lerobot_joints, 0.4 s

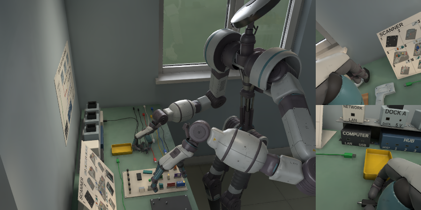R joints -16 21 6 111 19 -48 42, 454 -341 719, 18 37 -91, 86 -51 -4, 4, tips 24 41 133, 26 77 135, 9 54 93. L joints 42 57 -38 123 41 -81 48, 604 274 1052, 0 0 -100, -100 0 0, 119, tips 21 13 152, 30 -130 154, 6 -130 154. Torso joints 569. Base. Camera 1069 1058 1911, -40 -78 -49, -89 46 1
{"right_j1.pos": -16.1, "right_j2.pos": 20.5, "right_j3.pos": 6.2, "right_j4.pos": 111.4, "right_j5.pos": 18.8, "right_j6.pos": -48.2, "right_j7.pos": 42.0, "right_grip.pos": 3, "right_thumb_x.pos": 24.3, "right_thumb_y.pos": 41.0, "right_thumb_z.pos": 132.9, "right_index_x.pos": 26.4, "right_index_y.pos": 76.9, "right_index_z.pos": 134.6, "right_middle_x.pos": 8.8, "right_middle_y.pos": 54.0, "right_middle_z.pos": 92.9, "left_j1.pos": 41.8, "left_j2.pos": 57.0, "left_j3.pos": -38.0, "left_j4.pos": 122.8, "left_j5.pos": 40.5, "left_j6.pos": -80.8, "left_j7.pos": 48.2, "left_grip.pos": 100, "left_thumb_x.pos": 21.4, "left_thumb_y.pos": 13.5, "left_thumb_z.pos": 151.9, "left_index_x.pos": 29.9, "left_index_y.pos": -129.6, "left_index_z.pos": 153.6, "left_middle_x.pos": 5.8, "left_middle_y.pos": -130.1, "left_middle_z.pos": 154.5, "t1.pos": 568.9, "forward.pos": 0.0, "left.pos": 0.0, "turn_left.pos": 0.0}

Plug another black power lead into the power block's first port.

{"right_j1.pos": -16.0, "right_j2.pos": 20.6, "right_j3.pos": 6.1, "right_j4.pos": 111.2, "right_j5.pos": 18.8, "right_j6.pos": -48.0, "right_j7.pos": 41.9, "right_grip.pos": 0, "right_thumb_x.pos": 24.4, "right_thumb_y.pos": 43.5, "right_thumb_z.pos": 133.0, "right_index_x.pos": 26.7, "right_index_y.pos": 70.9, "right_index_z.pos": 134.8, "right_middle_x.pos": 8.8, "right_middle_y.pos": 54.0, "right_middle_z.pos": 93.0, "left_j1.pos": 41.8, "left_j2.pos": 57.0, "left_j3.pos": -38.0, "left_j4.pos": 122.8, "left_j5.pos": 40.5, "left_j6.pos": -80.9, "left_j7.pos": 48.2, "left_grip.pos": 100, "left_thumb_x.pos": 21.3, "left_thumb_y.pos": 13.5, "left_thumb_z.pos": 151.9, "left_index_x.pos": 30.0, "left_index_y.pos": -129.6, "left_index_z.pos": 153.6, "left_middle_x.pos": 5.8, "left_middle_y.pos": -130.1, "left_middle_z.pos": 154.5, "t1.pos": 568.8, "forward.pos": 0.0, "left.pos": 0.0, "turn_left.pos": 0.0}
